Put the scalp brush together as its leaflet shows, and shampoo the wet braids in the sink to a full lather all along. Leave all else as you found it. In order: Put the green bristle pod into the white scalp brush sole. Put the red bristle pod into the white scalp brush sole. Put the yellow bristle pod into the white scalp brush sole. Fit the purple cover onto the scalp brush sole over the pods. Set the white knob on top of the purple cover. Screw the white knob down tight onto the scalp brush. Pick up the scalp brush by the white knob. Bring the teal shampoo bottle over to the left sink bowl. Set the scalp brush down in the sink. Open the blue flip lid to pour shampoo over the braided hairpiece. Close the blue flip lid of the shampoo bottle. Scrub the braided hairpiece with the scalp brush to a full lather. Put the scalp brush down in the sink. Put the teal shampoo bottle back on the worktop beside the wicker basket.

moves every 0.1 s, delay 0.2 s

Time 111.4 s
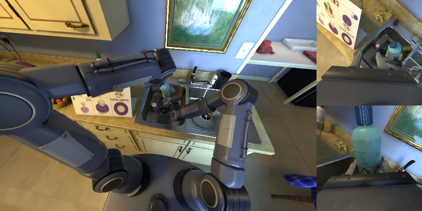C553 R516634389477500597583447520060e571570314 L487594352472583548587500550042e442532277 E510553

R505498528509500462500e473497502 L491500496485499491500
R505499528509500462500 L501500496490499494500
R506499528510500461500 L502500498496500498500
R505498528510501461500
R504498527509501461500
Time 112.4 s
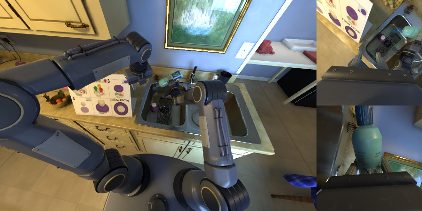C553 R521634420477500597458410490060e546571316 L475595352485595527586500550042e435533275 E510553

R502498510509501462500
R502498509509501463500
R502498510510500463500
R503498509509500467500
R502499507507500472500e481513500
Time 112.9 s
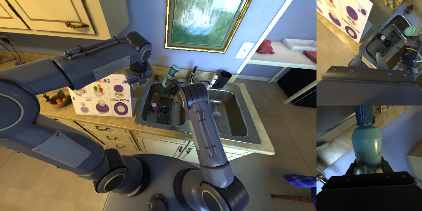C553 R522634425477500597414454480060e533574316 L475595352484595527586500550042e435533275 E510553

R501498503504500484500
R500497500502500494500
hold
hold
hold
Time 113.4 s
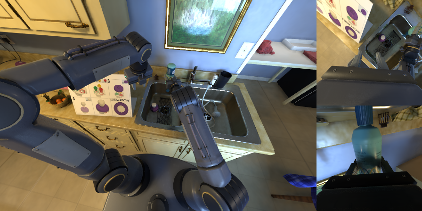C553 R522634429477499597403493477060e526579316 L475595352485595527586500550042e435533275 E510553

hold
hold
R502498498500500500500
hold
hold
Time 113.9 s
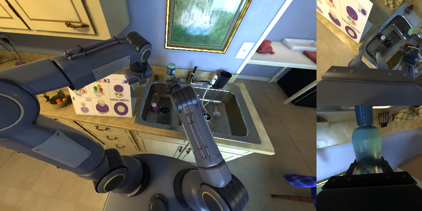C553 R522634429477499597403493477060e526579316 L475595352485595527586500550042e435532275 E510553

R500499499
hold
R500498499500500500504
hold
R500498492
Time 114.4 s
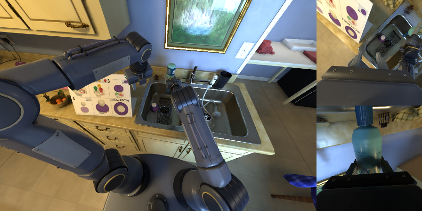C553 R523634429477500597403493477060e526579316 L475595352485595527586500550042e435532275 E510553

R498499481
R496498472
R495498470
R496498470
R496499470e490490489
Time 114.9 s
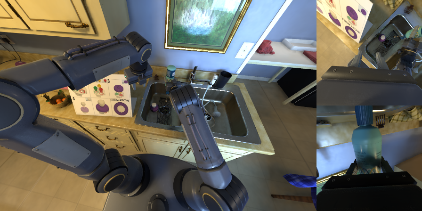C553 R522633421477500597403493477060e524575313 L475595352485595527586500550042e435532275 E510553

R496498470500500500490
R496498470
R496498470
R496499470
R496499469
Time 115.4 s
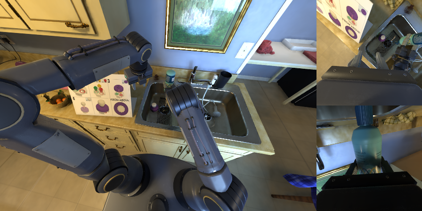C553 R519633406477500597403493477060e520568307 L475595352485595527586500550042e435532276 E510553

R495498470e491493489
R496499470e490494489
R496499470
R496498470
R496498470
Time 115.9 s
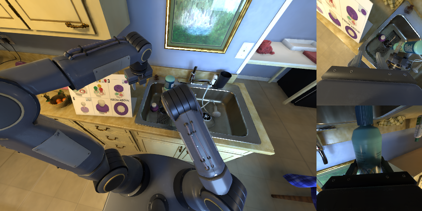C553 R517634391477500597403493477060e516564302 L475595352485595527586500550042e435533276 E510553

R496499470
R496499470
R496498470e491497489
R495498470e490497488
R495499470
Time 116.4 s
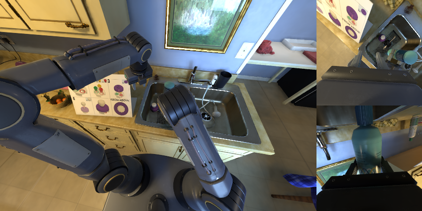C553 R515634376477500597403493477060e513560296 L475595352485595527586500550042e435532276 E510553

R496499470
R497499476
R499499488
hold
hold
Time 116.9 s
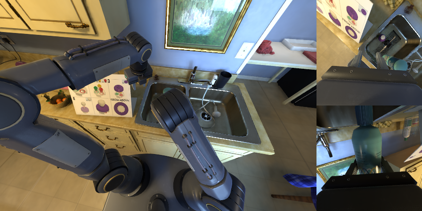C553 R512634362477500597403493477060e509558291 L475595352485595527586500550042e435533276 E510553

R501498499
R501498498501500500508
hold
R500499499500500502500 L501499499500500500497
R500499499497500513500
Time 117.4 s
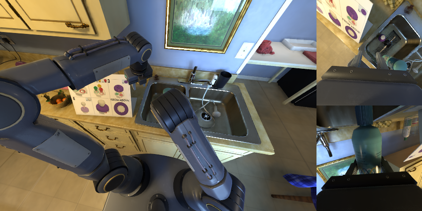C553 R512634362477500597403493477060e509559290 L475595352485595527586500550042e435533276 E510553

R500499499494500524500
R501499499492500533500 L500499498500500500497
R501498499491500538500e529495514
R501498499491500539500 L501499498500500500497
R500499499491500539500
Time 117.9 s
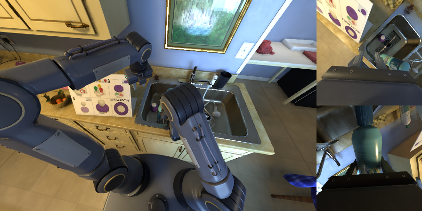C553 R512634362478500597412457480060e516557294 L475595352485595527586500550036e435532276 E510553

R500499499491500540500 L501499499500500500497
R501498499492499539500
R501498499491499540500e528502512 L500500499500500500497
R501499498491500539500
R499499498491500539500 L500499498501500500497
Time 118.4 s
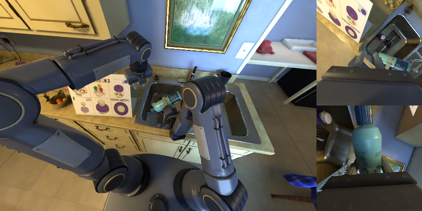C553 R512633362477500597463408491060e532556302 L475595352485595526586500550027e435533276 E510553

R500499499491500540500 L503499498
R501498500491500539500 L515499497500500501497
R501498499491500539500 L528498495
R501499499491500539500e525509509 L540497493500500500497
R500499498491500539500 L546497492
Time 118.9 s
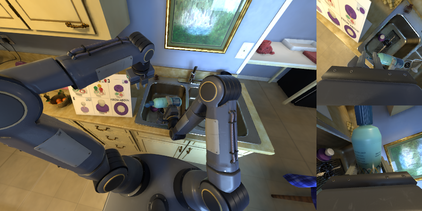C553 R512634362477500597526404506060e547558308 L477595352485595527586500550021e436532276 E510553

R500499498492500538500 L548497492500500500497
R500499499491500540500 L550497492e534500513
R500499499491499540500 L550497492500500500497e536501511
R500498499491500538500 L548497492
R500498498492500534500e522514505 L541497493500500500497
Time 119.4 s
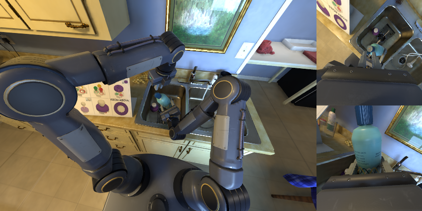C553 R512634362477501597586452520060e560564312 L502594348484595527586500550012e449532283 E510553

R500498499494500528500 L532498494
R499499499497500518500 L519499496500500499497
R500499499
L499499499
hold
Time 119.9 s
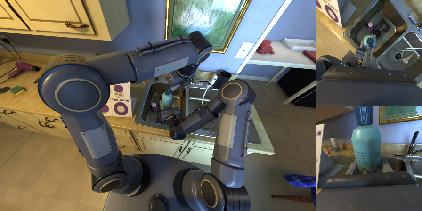C553 R512634362477500597597500523060e571571315 L519593346484595526586501551000e462533287 E510553

R499499499500500500500
hold
hold
hold
hold
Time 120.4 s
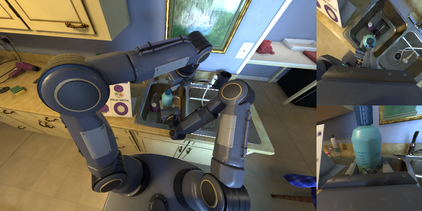C553 R512634362477500597597500523060e571571315 L519593346484595527586500551000e463533287 E510553

hold
hold
hold
hold
hold
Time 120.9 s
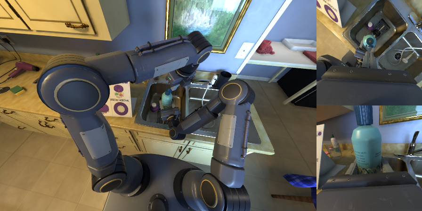C553 R512634362477500597597500523060e571571315 L519593346484595527586500551000e463533287 E510553

hold
hold
hold
hold
hold
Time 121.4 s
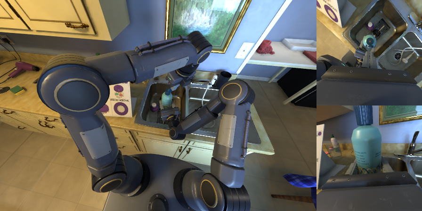C553 R512634362477500597597500523060e571571315 L519593346484595527586500551000e463533287 E510553

hold
hold
hold
hold
hold
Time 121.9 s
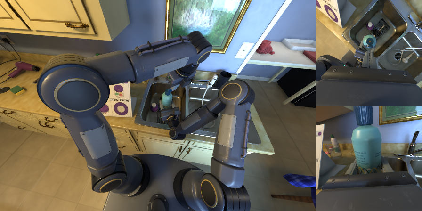C553 R512634362477500597597500523060e571571315 L519593346484595527586500551000e463533287 E510553

hold
hold
hold
hold
hold
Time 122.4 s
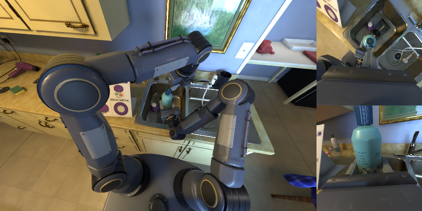C553 R512634362477500597597500523060e571571315 L519593346484595527586500551000e463533287 E510553

R500498499500500500490 L498510500
L497519503
L494517509
L491509514
L489503517
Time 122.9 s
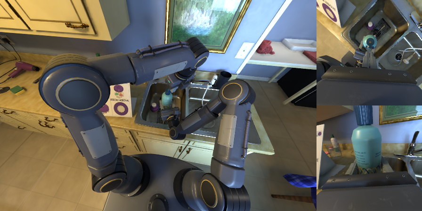C553 R512634362477500597597500523060e571571315 L518598347484595526586500551000e463534288 E510553

L488502518
L490502515
L492503512
L494504508
L495505507
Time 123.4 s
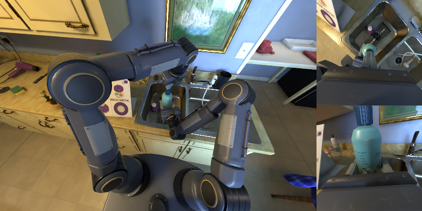C553 R512634362477501597597500523060e571571315 L513600356485595526586500551000e462535291 E510553

L497505504
L499504501
L499505499
L499506499
L499506499
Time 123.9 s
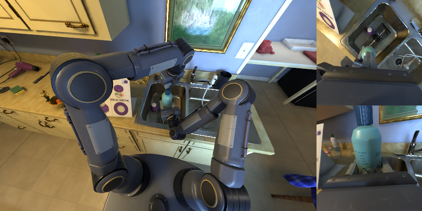C553 R512634362477501597597500523060e571571315 L512602359485595527586500550000e462535292 E510553

L499504499
L499499498
L499493497500500501540
L499487492500500501540
L499481487500500500540
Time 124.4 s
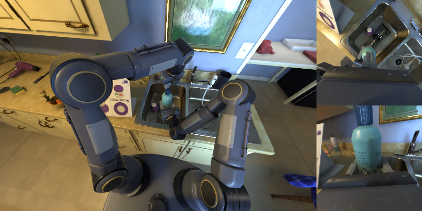C553 R512634362477501597597500523060e571571315 L511602359485595527586500550000e461535292 E510553

L498475480500500500540
L497473477500500500540
L498476480500500500540
L498482485
L499490491
